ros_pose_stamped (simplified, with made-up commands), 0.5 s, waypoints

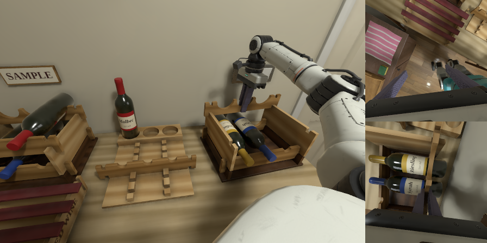R 399 -669 169, 3 3 -100, 87 -50 1, 12. L 320 302 358, 0 0 -100, 0 -100 0, 128. Base. Head -43 34. Camera 135 -58 511, 60 -56 -56, -68 -73 0
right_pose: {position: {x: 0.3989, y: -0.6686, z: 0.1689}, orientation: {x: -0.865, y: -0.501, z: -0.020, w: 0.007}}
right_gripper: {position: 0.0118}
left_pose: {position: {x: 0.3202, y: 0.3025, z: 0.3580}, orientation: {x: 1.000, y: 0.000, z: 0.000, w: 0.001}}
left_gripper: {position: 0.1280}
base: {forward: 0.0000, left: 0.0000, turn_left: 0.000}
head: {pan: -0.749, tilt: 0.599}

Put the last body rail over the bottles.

right_pose: {position: {x: 0.4035, y: -0.6670, z: 0.1635}, orientation: {x: -0.865, y: -0.502, z: -0.016, w: 0.006}}
right_gripper: {position: 0.0000}
left_pose: {position: {x: 0.3199, y: 0.3004, z: 0.3586}, orientation: {x: 1.000, y: 0.000, z: 0.000, w: 0.000}}
base: {forward: -0.0002, left: -0.0001, turn_left: -0.001}
